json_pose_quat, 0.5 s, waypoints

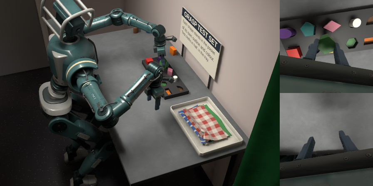R 336 -438 164, -1 2 -100, 17 -99 -2, 65. L 551 -57 109, 15 -6 -99, -34 -94 1, 39. Base. Camera -117 -1516 1247, 25 71 -66, 94 -33 0
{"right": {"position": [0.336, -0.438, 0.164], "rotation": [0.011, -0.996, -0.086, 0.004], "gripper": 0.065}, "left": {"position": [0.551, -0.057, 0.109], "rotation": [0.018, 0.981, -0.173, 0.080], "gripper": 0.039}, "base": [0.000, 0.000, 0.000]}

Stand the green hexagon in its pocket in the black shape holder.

{"left": {"position": [0.518, -0.152, 0.098], "rotation": [0.028, 0.965, -0.250, 0.080], "gripper": 0.029}}
